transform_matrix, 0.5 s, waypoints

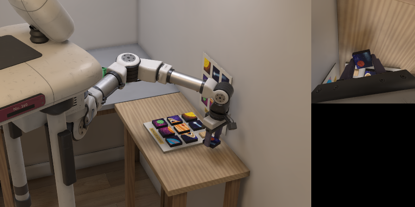R 761 -167 56, 0 13 -99, -100 -4 -1, 47. Camera -448 -1127 1126, 59 62 -51, 73 -68 2
matrix: 0.042 -0.999 0.002 0.761 -0.991 -0.041 0.130 -0.167 -0.129 -0.007 -0.992 0.056; gripper: 0.047

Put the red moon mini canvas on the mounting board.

matrix: 0.761 -0.642 -0.091 0.727 -0.636 -0.767 0.090 -0.122 -0.128 -0.010 -0.992 0.061; gripper: 0.045
